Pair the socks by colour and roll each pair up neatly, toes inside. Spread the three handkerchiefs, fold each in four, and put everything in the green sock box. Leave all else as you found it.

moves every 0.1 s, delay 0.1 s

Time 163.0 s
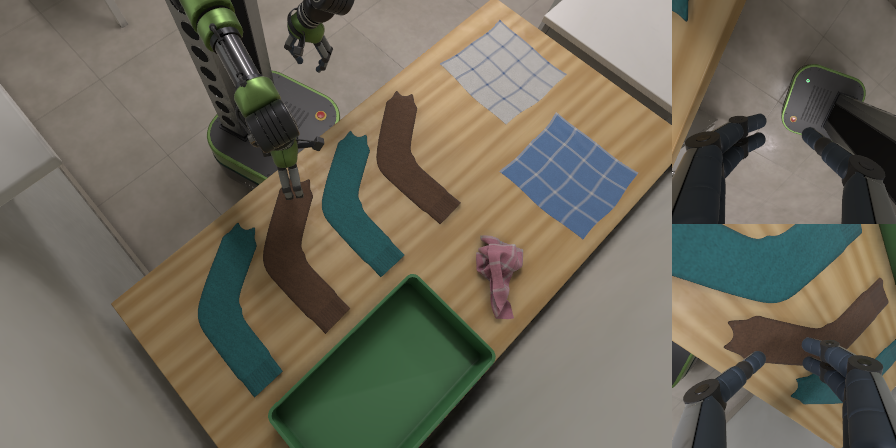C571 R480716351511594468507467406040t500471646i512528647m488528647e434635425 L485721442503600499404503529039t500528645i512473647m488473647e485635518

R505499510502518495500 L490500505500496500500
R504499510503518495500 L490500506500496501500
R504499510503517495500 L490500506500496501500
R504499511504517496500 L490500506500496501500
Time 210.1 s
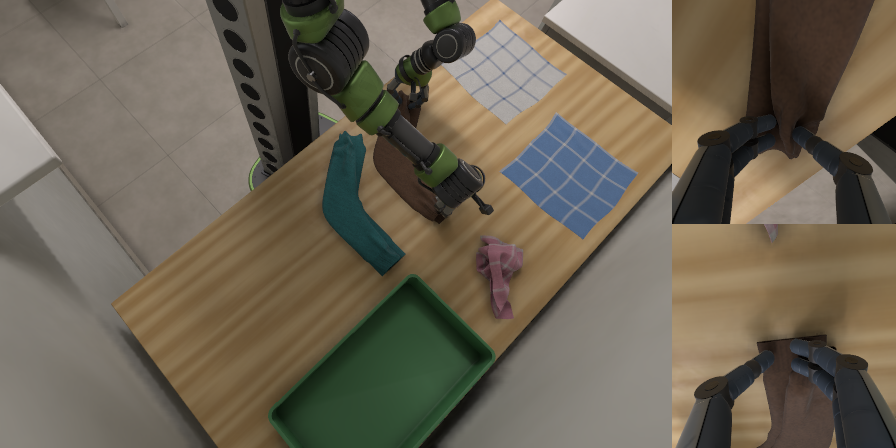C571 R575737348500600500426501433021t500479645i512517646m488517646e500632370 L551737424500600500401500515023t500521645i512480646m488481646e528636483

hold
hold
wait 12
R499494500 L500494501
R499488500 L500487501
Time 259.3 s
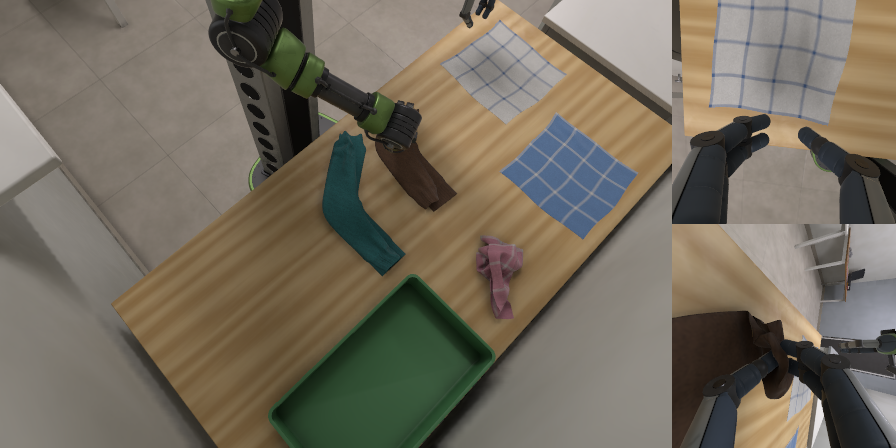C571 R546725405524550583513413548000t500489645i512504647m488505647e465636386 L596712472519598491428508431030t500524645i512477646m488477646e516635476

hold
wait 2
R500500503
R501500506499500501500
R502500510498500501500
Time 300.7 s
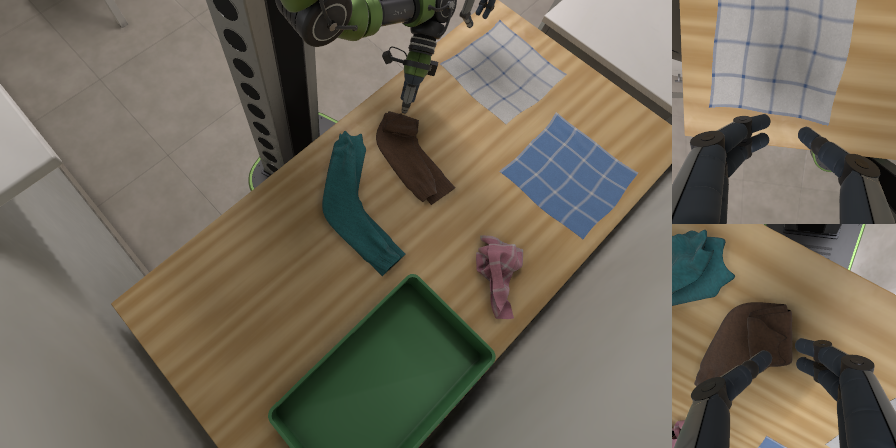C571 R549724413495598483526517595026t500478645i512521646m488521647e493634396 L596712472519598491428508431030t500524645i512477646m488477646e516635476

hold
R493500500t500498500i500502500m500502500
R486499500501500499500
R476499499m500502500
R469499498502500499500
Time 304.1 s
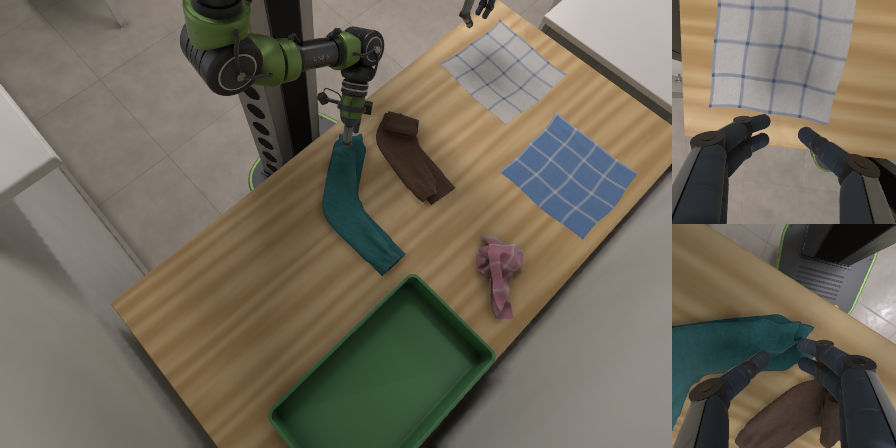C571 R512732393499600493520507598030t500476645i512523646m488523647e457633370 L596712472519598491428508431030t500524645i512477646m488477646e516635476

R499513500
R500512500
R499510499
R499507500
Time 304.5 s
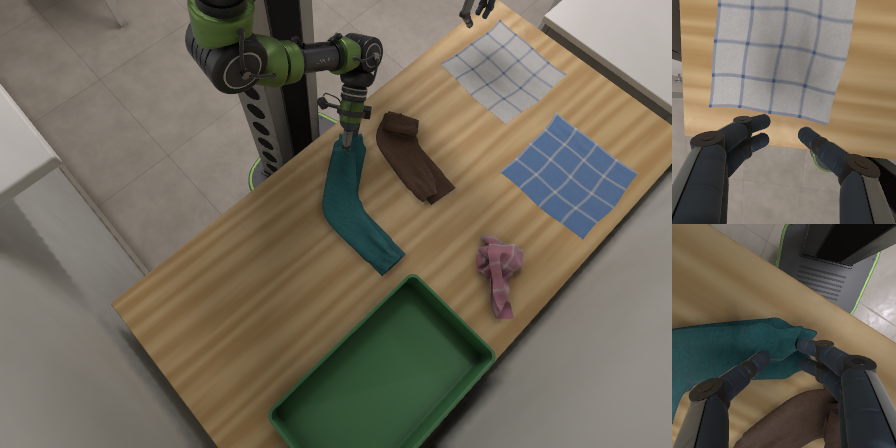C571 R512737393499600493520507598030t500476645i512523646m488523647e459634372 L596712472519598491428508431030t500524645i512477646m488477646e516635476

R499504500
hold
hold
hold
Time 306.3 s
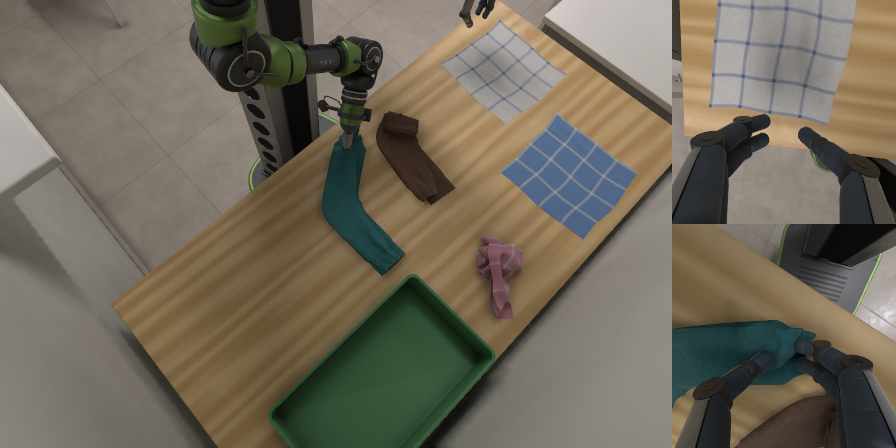C571 R512739393498600493520507598021t500480646i512519646m488518647e460634372 L596712472519598491428508431030t500524645i512477646m488477646e516635476

R499502499t500505500m500495500
Rt500505500i500497501m500495500
R499502500t500505500i500497501m500495500
Rt500506500i500496501m500495500
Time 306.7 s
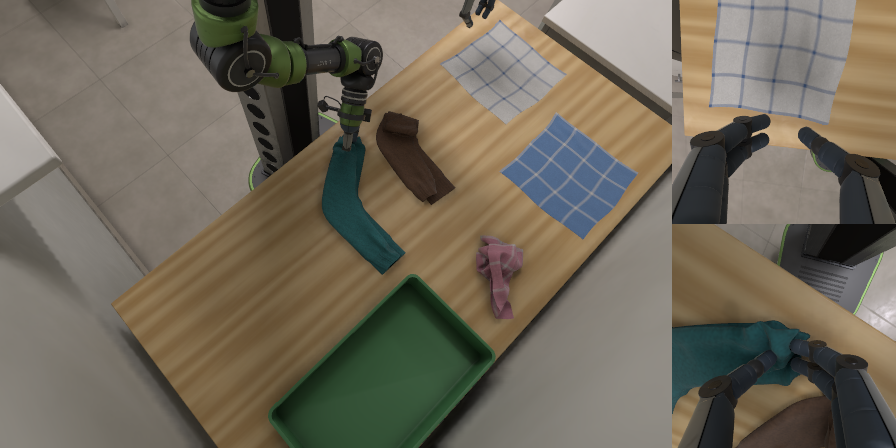C571 R512739392498600492520508598012t500484646i512515646m488513647e460634372 L596712472519598491428508431030t500524645i512477646m488477646e516635476

Rt500506500i500496501m500495500
Rt500506499i500496500m500495500
R500503500t500501499i500495500m500494500
Ri500495500m500494500
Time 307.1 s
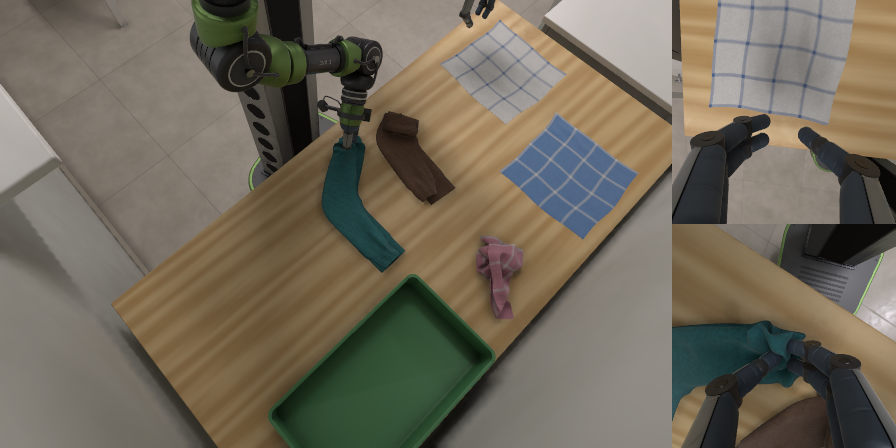C571 R512739392498600492520508598004t500489646i512511647m488509647e460634372 L596712472519598491428508431030t500524645i512477646m488477646e516635476

Ri500495500m500494500
Ri500495500m500494499
R499502499i500495500m500495499
Rt500500501i500495500
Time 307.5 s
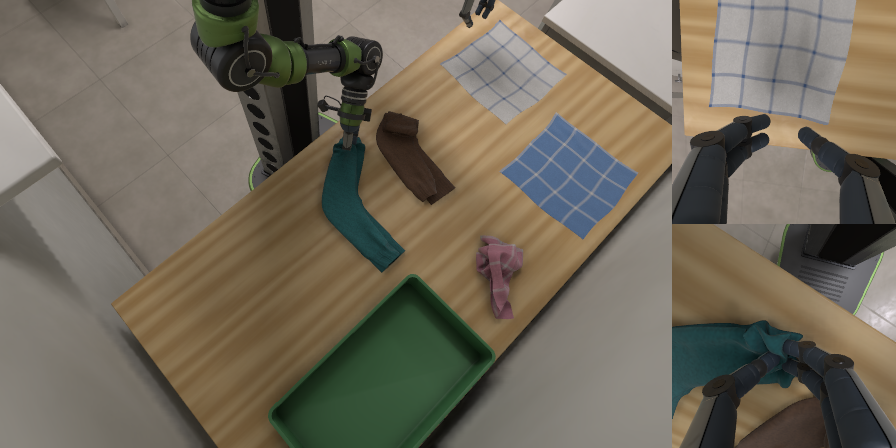C571 R512739393498600492520508598000t500487645i512505647m488504647e460634372 L596712472519598491428508431030t500524645i512477646m488477646e516635476

Rt500504498i500497498m500496498
Rt500514494i500490495m500488495
Rt500522488i500484491m500481490
R500502500t500524487i500483490m500480489
hold
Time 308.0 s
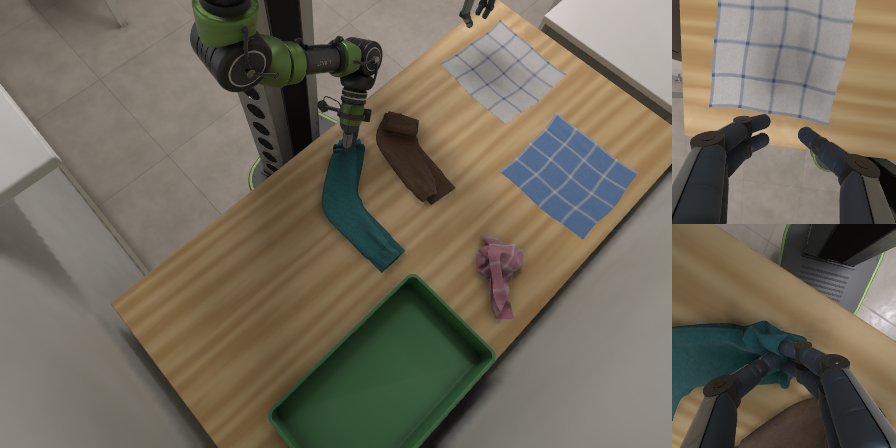C571 R512739392498600492520508598000t500489644i512502645m488502646e460634372 L596712472519598491428508431030t500524645i512477646m488477646e516635476

hold
R499503500
hold
hold
hold
R500502500
hold
hold
R499503500
hold
hold
hold
R500502500
hold
hold
R499503500
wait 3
R500502500503500499500i500483491
R500500500506501499500
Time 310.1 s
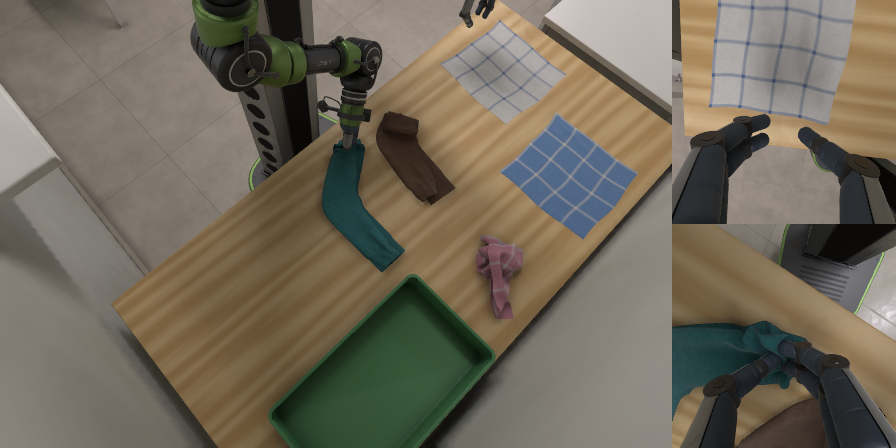C571 R512739392498600492520508598000t500489644i512502645m488502646e460634372 L596712472519598491428508431030t500524645i512477646m488477646e516635476

R500498500511501498500
R500496501513501497500
R500495501516500496500
R500494500517500496500
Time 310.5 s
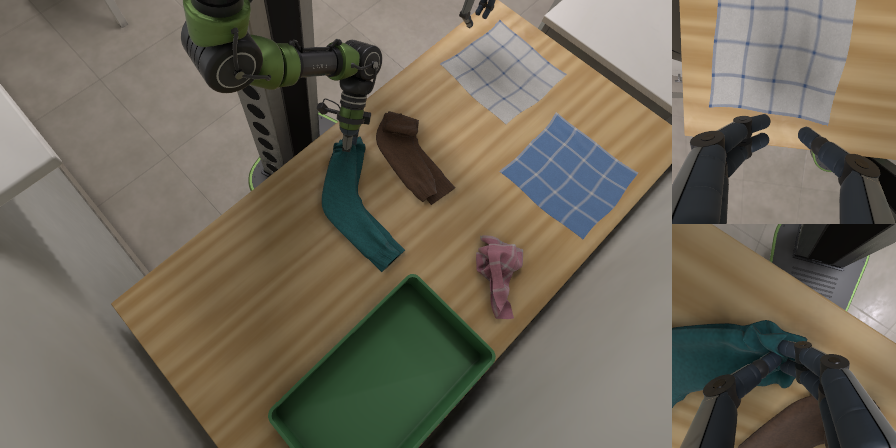C571 R512738393500600502520498598000t500489644i512502645m488502646e456633371 L596712472519598491428508431030t500524645i512477646m488477646e516635476

R500494499518500496500
R499494499518500496500
R499494499518500496500
R499494499518500496500
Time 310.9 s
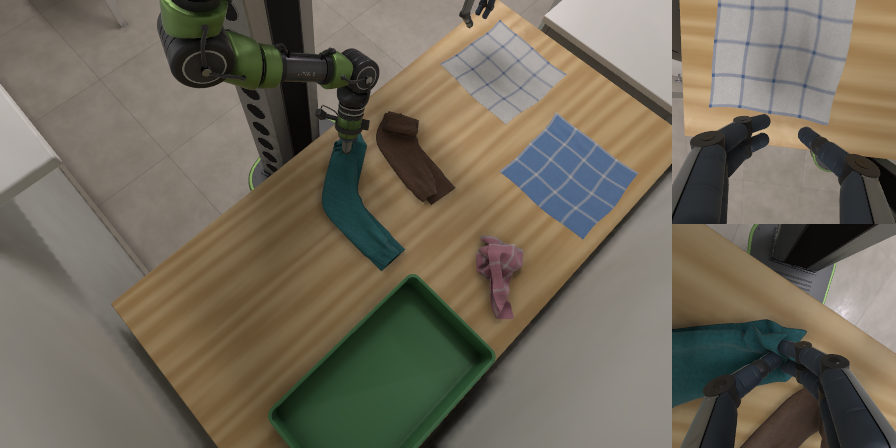C571 R512736393505597525520475595000t500490644i512502646m488502646e444630374 L596712472519598491428508431030t500524645i512477646m488477646e516635476

R499494498518500496500
R499494498518500496500
R499495497517501496500
R499495496517501496500
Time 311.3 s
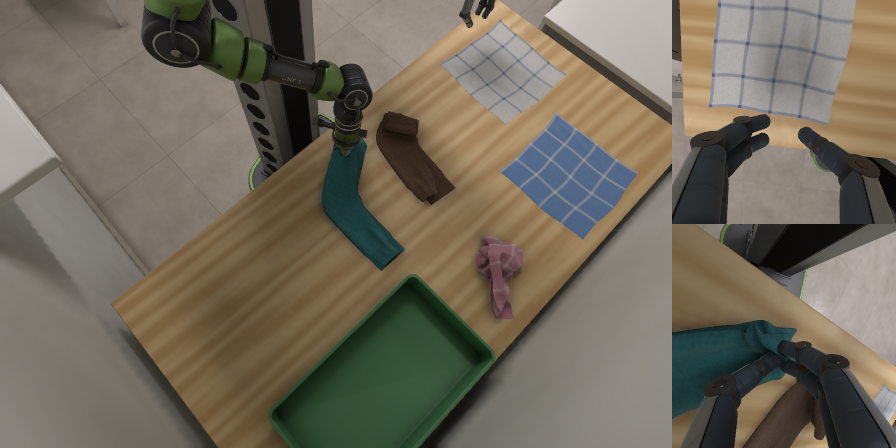C571 R512734393509589545518454587000t500490644i512502646m488502647e438629385 L596712472519598491428508431030t500524645i512477646m488477646e516635476

R499496496517500496500
R499497495517500496500
R499498495516500496500
R499499494514500496500
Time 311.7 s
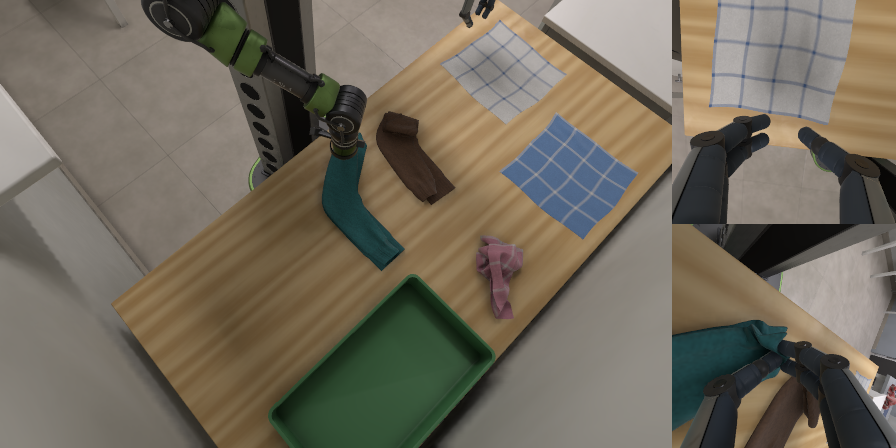C571 R512733392513579560517439577000t500490644i512502646m488502647e441629395 L596712472519598491428508431030t500524645i512477646m488477646e516635476

R499500493511499497500
R498500491508499498500
R497500489506500499500
R497500488505500499500
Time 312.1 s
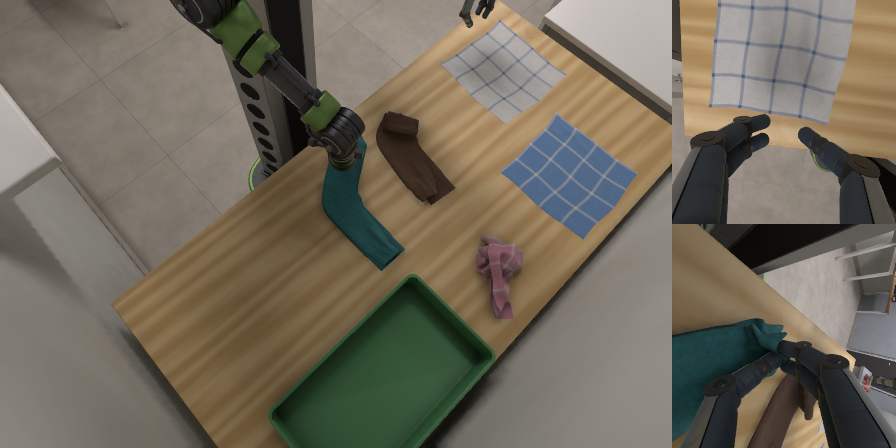C571 R512732390516569571514427567000t500490644i512502646m488502647e448630402 L596712472519598491428508431030t500524645i512477646m488477646e516635476

R498500489504500500500
R498501492504500500500
R499500495
hold
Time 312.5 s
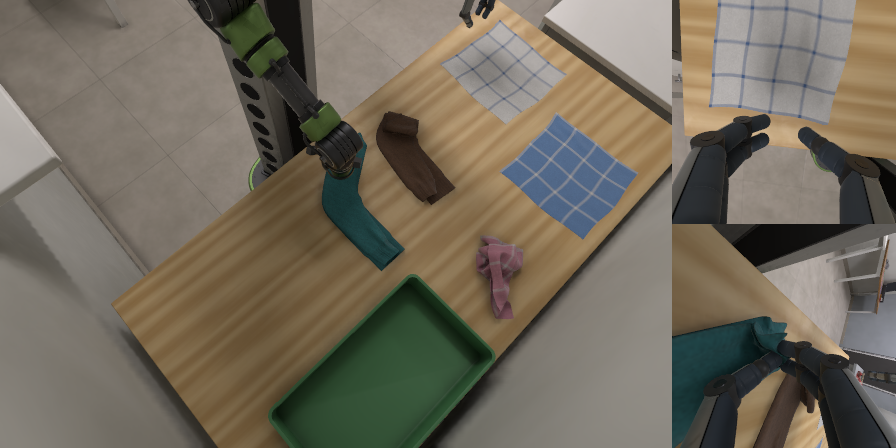C571 R511732386516565575513424563000t500490644i512502646m488502647e454632403 L596712472519598491428508431030t500524645i512477646m488477646e516635476

hold
hold
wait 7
R500500499
R500500497499499500500
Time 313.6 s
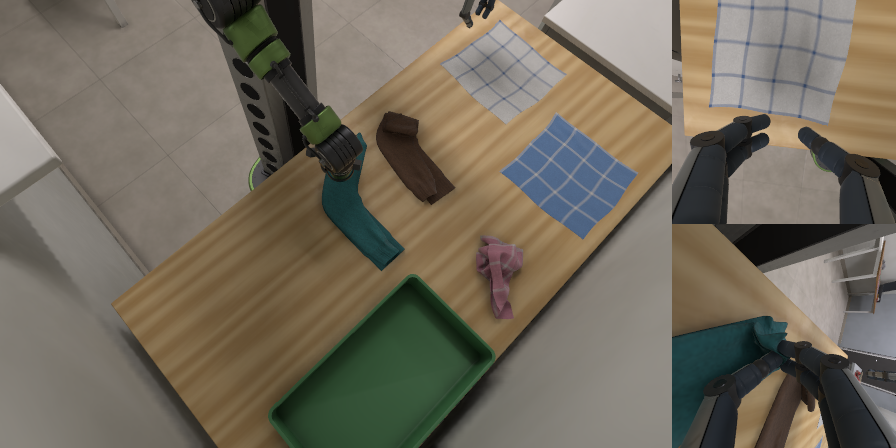C571 R511732386516564575513423562000t500490644i512502646m488502647e455632403 L596712472519598491428508431030t500524645i512477646m488477646e516635476

R500500495498499500500
R500500494497499500500
R500500493497500501500
R500501493496500501500
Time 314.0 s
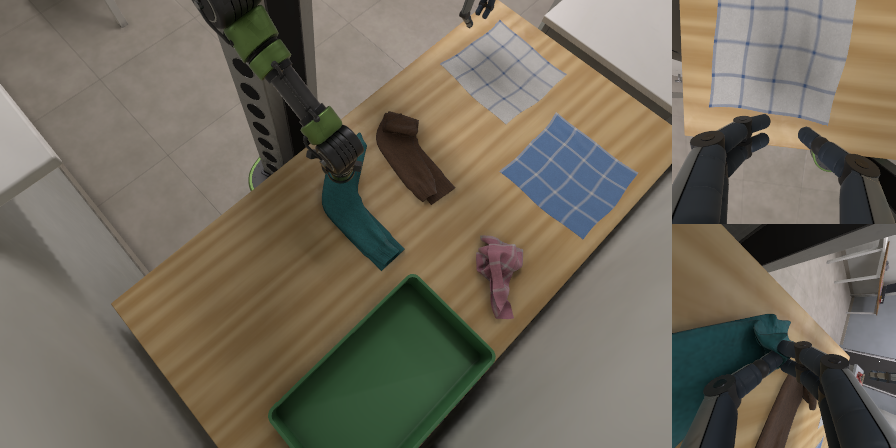C571 R511732384515566574513425565000t500490644i512502646m488502647e455632403 L596712472519598491428508431030t500524645i512477646m488477646e516635476

R500502494494500502500
R500503495492500502500
R500503496492500501500
R500503497493500501500
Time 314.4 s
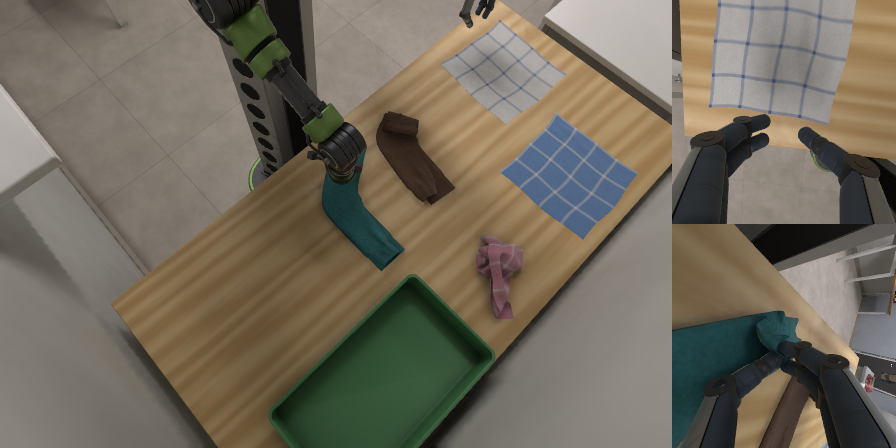C571 R511733382514571569515430569000t500490644i512502646m488502647e454632403 L596712472519598491428508431030t500524645i512477646m488477646e516635476

hold
hold
hold
hold
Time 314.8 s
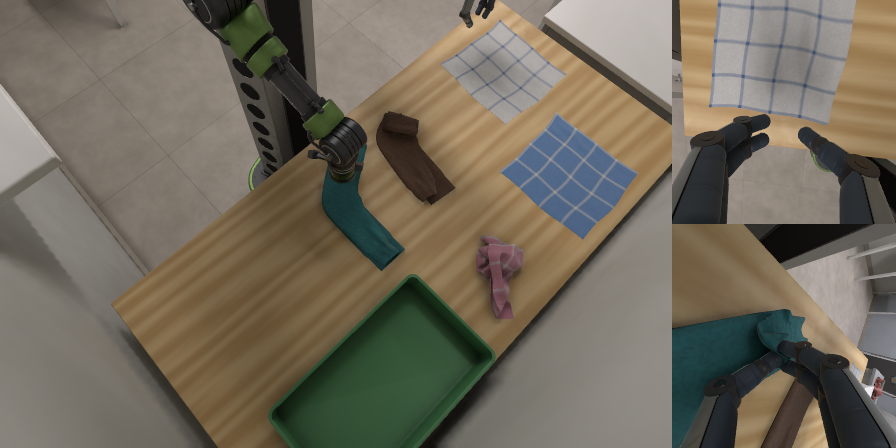C571 R511734381513574566515433573000t500490644i512502646m488502647e452631402 L596712472519598491428508431030t500524645i512477646m488477646e516635476

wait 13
R499500500497500500500t500522488
R499499499494500501500t500514493i500492495m500490494
R499499499490500502500t500499499i500508499m500507498
R499498498486500503500t500488501i500519501m500518500
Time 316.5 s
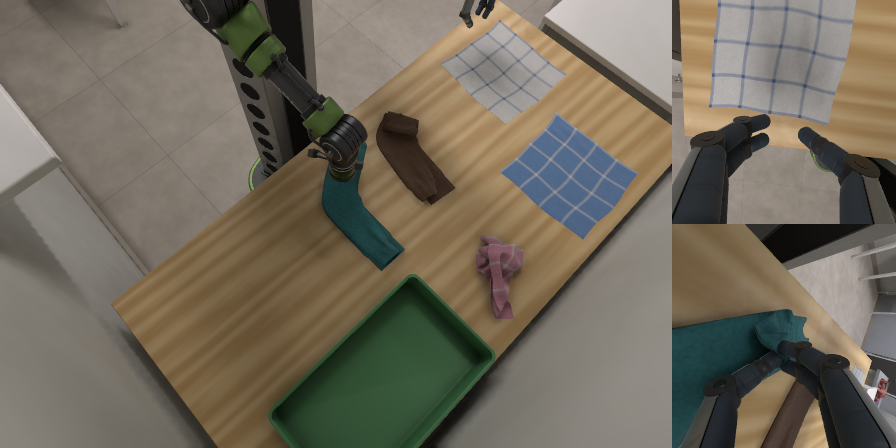C571 R511734381513577563516436575000t500490644i512502645m488503646e451631402 L596712472519598491428508431030t500524645i512477646m488477646e516635476

R499499498484500503500t500485502i500520501m500520500
R499498497482500503500m500516501
R499499497482500503500t500495501i500506501m500507501
R499499497481500503500
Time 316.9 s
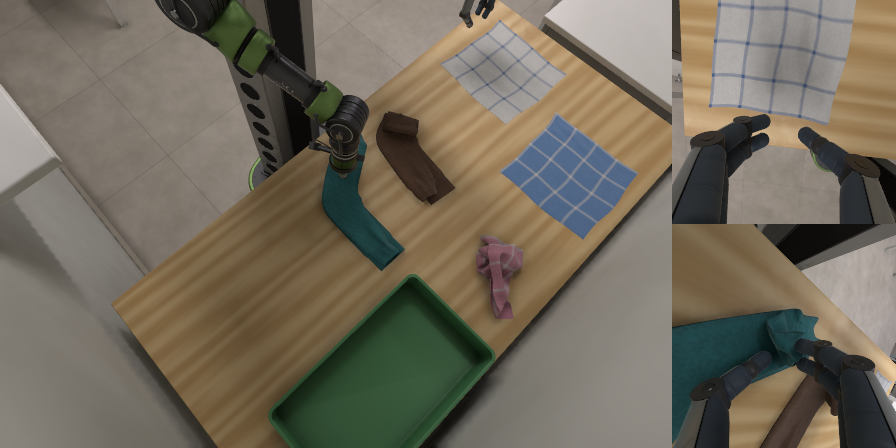C571 R511734380509589544518455587029t500477645i512522646m488523646e442629396 L596712472519598491428508431030t500524645i512477646m488477646e516635476

R500500497481500503500
R500500497481500503500t500501500m500499500
R500500497481501503500
R500500497482501504500
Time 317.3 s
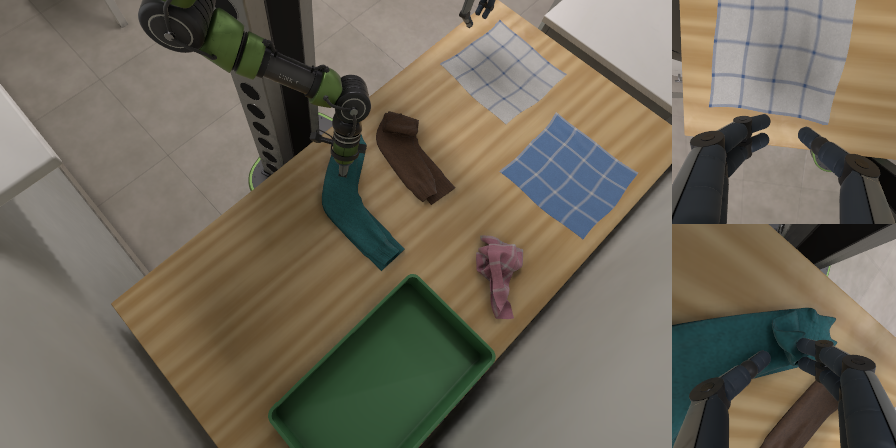C571 R511734378505597523519476595029t500477645i512523647m488523647e439629385 L596712472519598491428508431030t500524645i512477646m488477646e516635476

R499500497482500504500
R499501497481500504500
R499502497481500504500
R499503496481500503500
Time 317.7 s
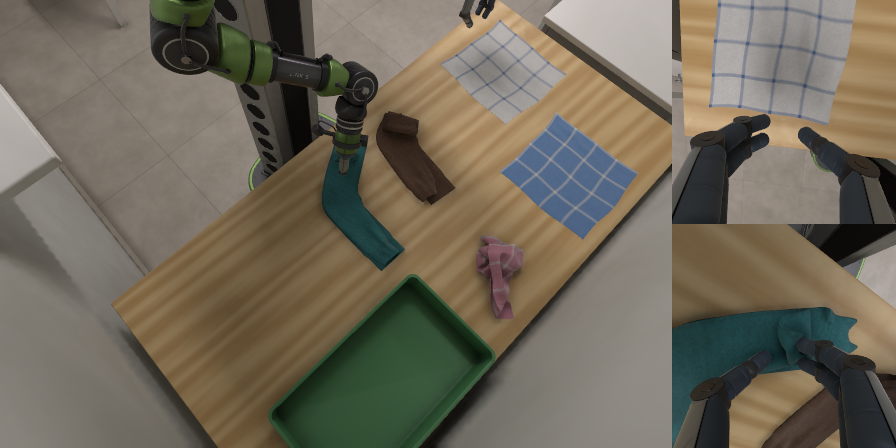C571 R510734376500600501520499598028t500477645i512522647m488522647e444631376 L596712472519598491428508431030t500524645i512477646m488477646e516635476

R499502495482500503500
R498502494484500503500
R499501493486500503500
R499501494490500503500
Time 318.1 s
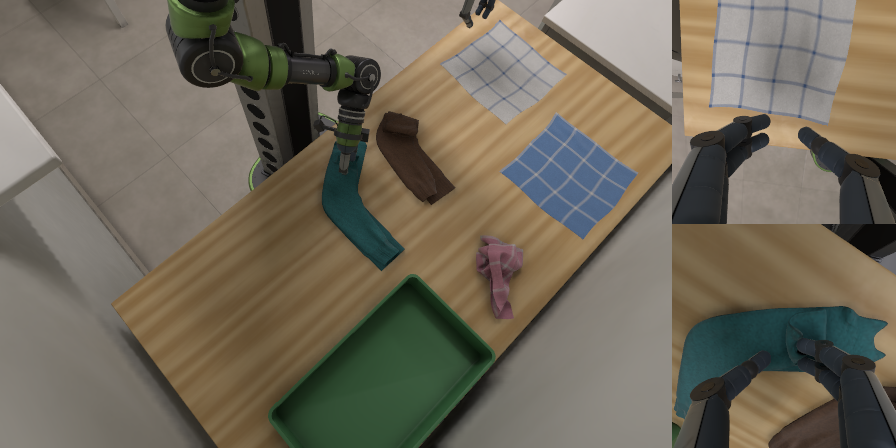C571 R510735374497598482520519596028t500477645i512522647m488522647e452633373 L596712472519598491428508431030t500524645i512477646m488477646e516635476

R499500496494500502500
hold
R499500499499500500500
hold
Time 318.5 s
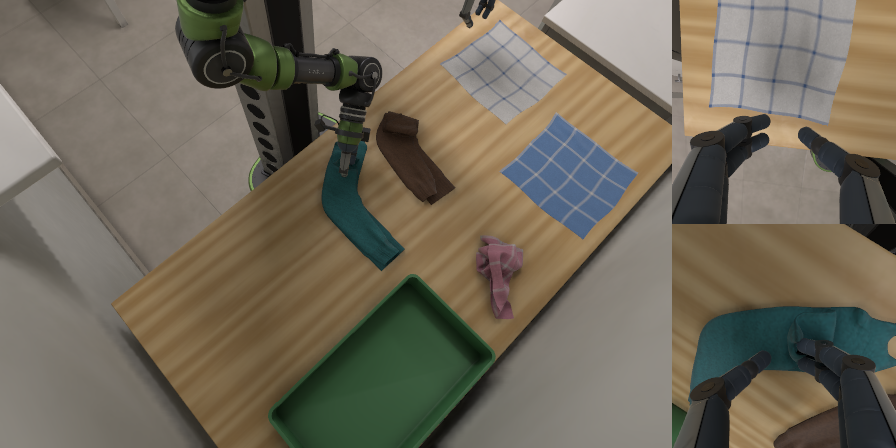C571 R510735373495597476520524595028t500477645i512522647m488522647e454633373 L596712472519598491428508431030t500524645i512477646m488477646e516635476

R499500500
Rm500499499
hold
hold
hold
hold
Rm500501501
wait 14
Rm500499499
hold
hold
hold
Rm500501501
hold
hold
hold
hold
hold
R500499500
R499495498501500500500
R498490497503500499500
R498486497506500499500
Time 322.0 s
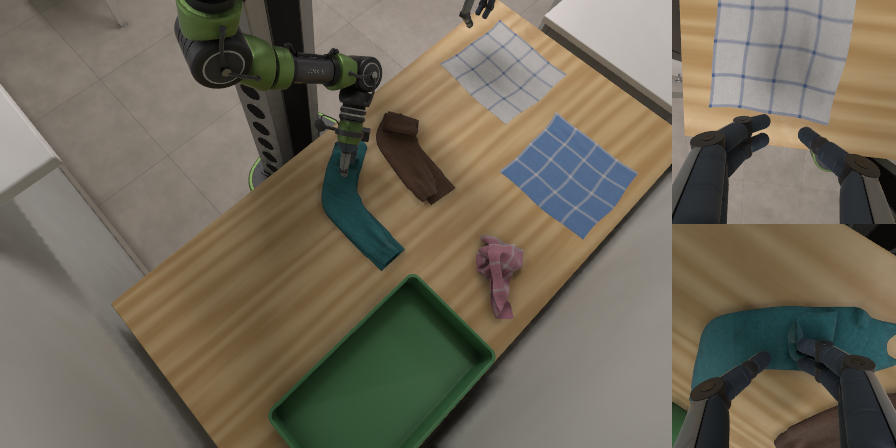C571 R510734372495597478520523595028t500477645i512522647m488522647e452633373 L596712472519598491428508431030t500524645i512477646m488477646e516635476

R498484500507500499500
R500484508508500499500
R501486517508500498500
R503490525508500498500
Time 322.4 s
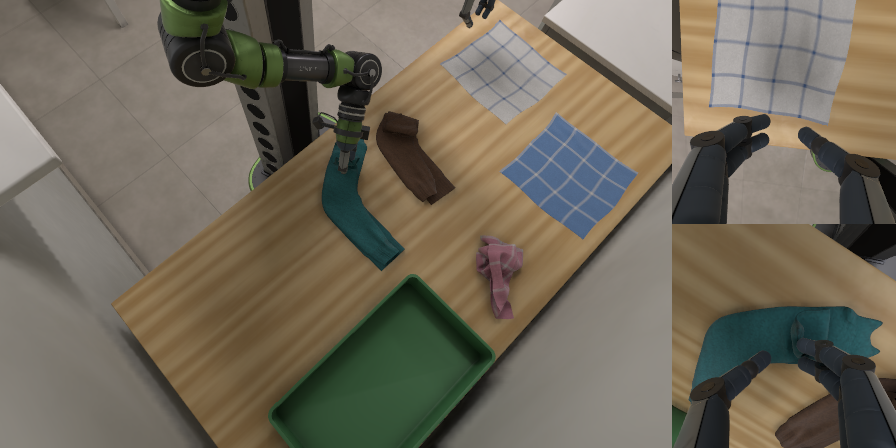C571 R509729373497599485520515597028t500477645i512522647m488522647e447631372 L596712472519598491428508431030t500524645i512477646m488477646e516635476

R503493530507500498500
R504497530506500499500
R504500529506500499500
R504504526506500499500
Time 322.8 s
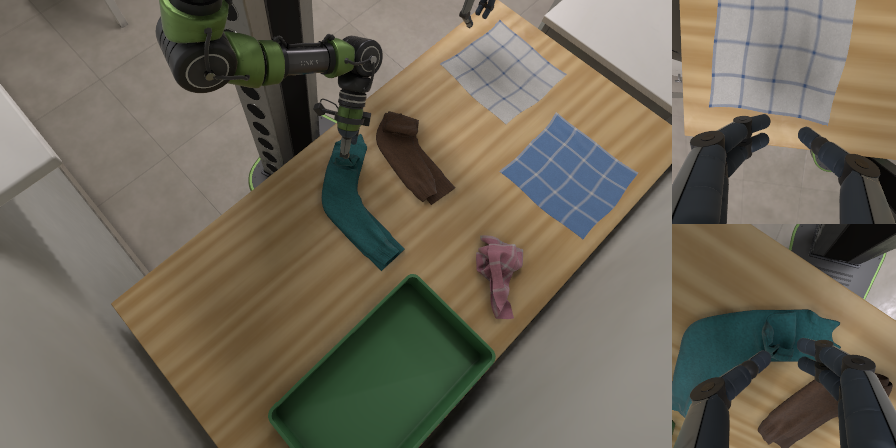C571 R511727383499600493520507598028t500477645i512522647m488522647e448631369 L596712472519598491428508431030t500524645i512477646m488477646e516635476

R503506524505500499500
R502507520504500499500
R501506516503500500500
R501504510
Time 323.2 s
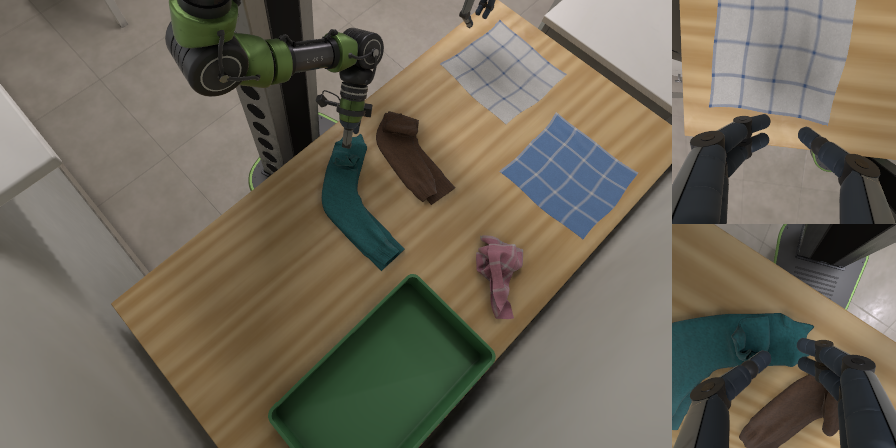C571 R512729391500600498520502598028t500477645i512522647m488522647e452632368 L596712472519598491428508431030t500524645i512477646m488477646e516635476

hold
hold
hold
R499502499
R500504499
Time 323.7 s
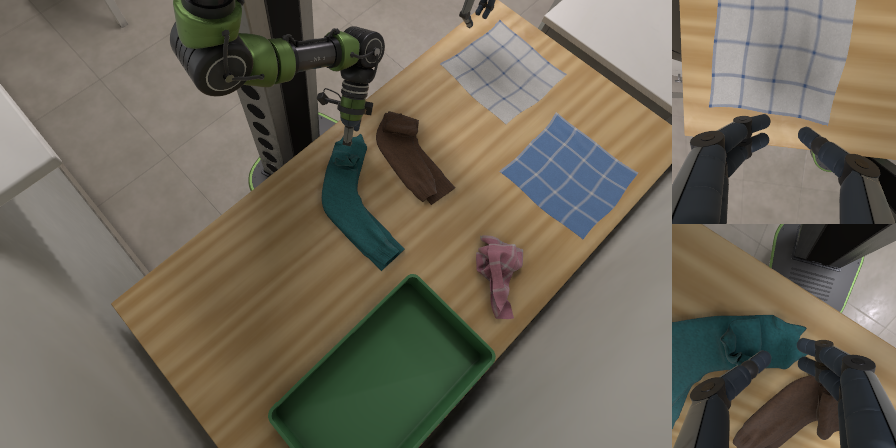C571 R512730393500600500520500598028t500477645i512522647m488522647e453632369 L596712472519598491428508431030t500524645i512477646m488477646e516635476

R500508499
R501511499
R501513499
R500513500501500499500
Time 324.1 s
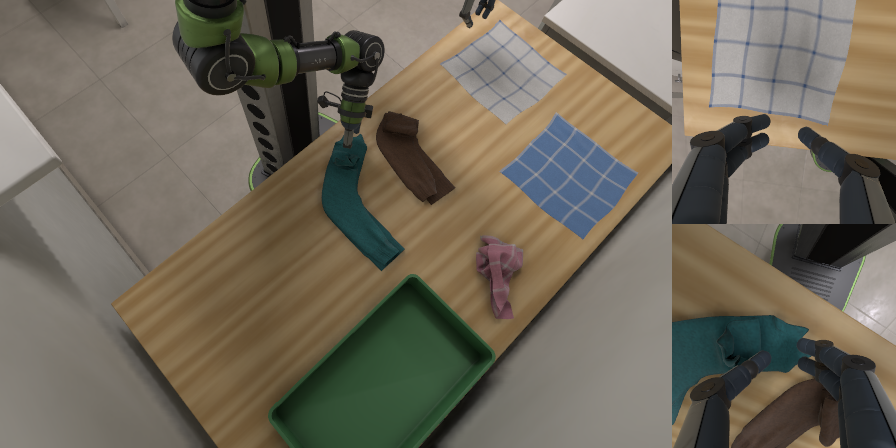C571 R513733392500600500520500598028t500477645i512522647m488522647e454633370 L596712472519598491428508431030t500524645i512477646m488477646e516635476

R500513500
R499513500
R500511500
R500508500
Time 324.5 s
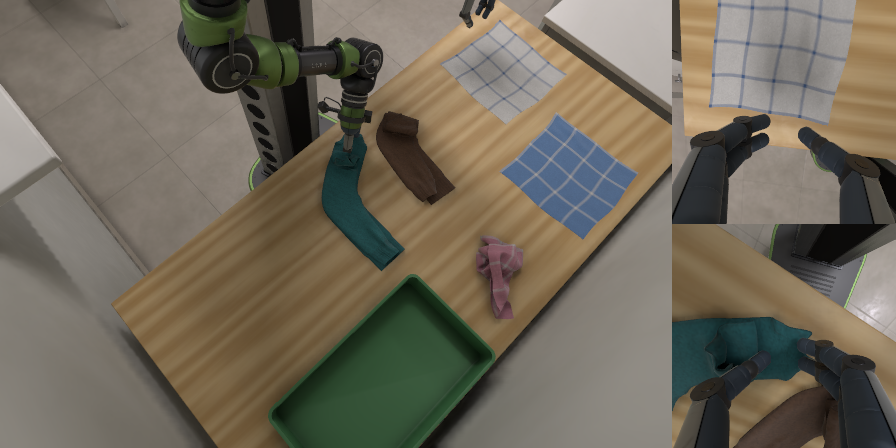C571 R513737392500600501520499598028t500477645i512522647m488522647e455633371 L596712472519598491428508431030t500524645i512477646m488477646e516635476

hold
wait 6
R499501501t500499500
R499502501
R499503500
